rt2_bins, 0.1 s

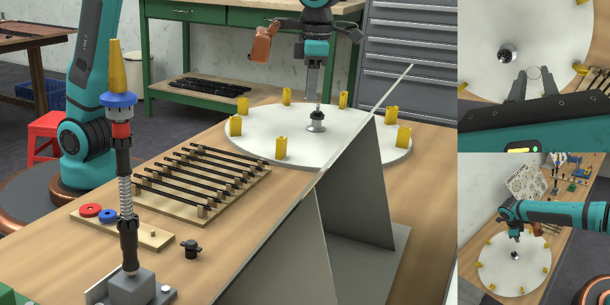R 725 222 113, 0 -1 -100, 66 -75 1, 28. Camera 1351 -613 403, -67 63 -39, 68 73 2

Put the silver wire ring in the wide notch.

0 123 141 119 128 128 128 195
